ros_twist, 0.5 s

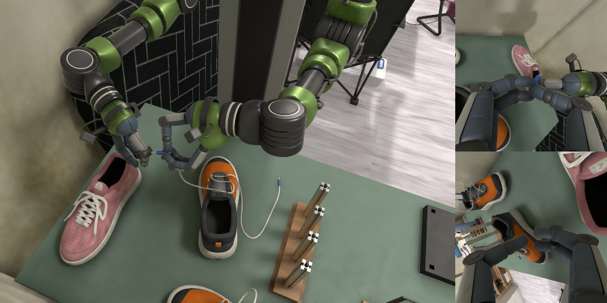R 481 -168 173, 35 43 -83, -39 -74 -55, 7, tips 0 -13 130, 12 12 130, -12 12 131. L 504 -98 275, 32 -70 -64, -57 -68 46, 0, tips 0 4 127, 12 -6 130, -12 -2 128. Base. Camera 810 71 790, -55 -8 -83, -22 98 4

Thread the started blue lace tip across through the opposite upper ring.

right_twist: {linear: {x: 0.034, y: 0.018, z: 0.184}, angular: {x: 0.06, y: -0.58, z: 0.27}}
right_gripper: {position: 0.008}
right_thumb: {thumb_x: 0.000, thumb_y: 0.000, thumb_z: 0.000}
right_index: {index_x: 0.000, index_y: 0.000, index_z: 0.000}
right_middle: {middle_x: 0.000, middle_y: 0.000, middle_z: 0.000}
left_twist: {linear: {x: 0.000, y: 0.000, z: 0.000}, angular: {x: 0.00, y: 0.00, z: 0.00}}
left_gripper: {position: 0.000}
left_thumb: {thumb_x: 0.000, thumb_y: 0.000, thumb_z: 0.000}
left_index: {index_x: 0.000, index_y: 0.000, index_z: 0.000}
left_middle: {middle_x: 0.000, middle_y: 0.000, middle_z: 0.000}
cmd_vel: {linear: {x: 0.000, y: 0.000}, angular: {z: 0.000}}
